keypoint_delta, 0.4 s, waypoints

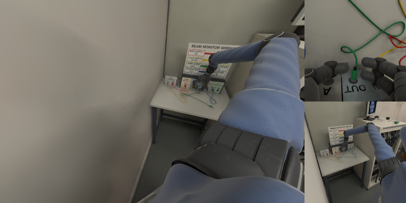R 490 617 933, -23 97 8, -95 -24 22, 23, tips 0 -24 158, 15 22 160, -15 22 160. Base. Head -39 40. Camera 662, 0 65 76, 100 0 0

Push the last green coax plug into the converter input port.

R475465478539500484529513490t500498500i500502500m500502500 B500500500
